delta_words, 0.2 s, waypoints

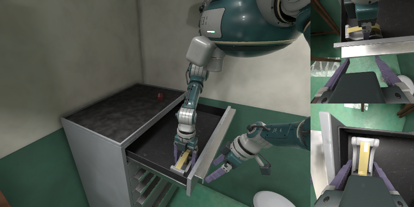R 100 531 520, 0 100 0, -83 0 55, 64. L 187 485 440, -42 87 27, 55 0 83, 80. Camera 1405, -2 43 90, 100 5 0

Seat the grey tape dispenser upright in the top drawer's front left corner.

R left 2 up 31 away 1 tipaway 0 L left 1 tipaway 0 open 1
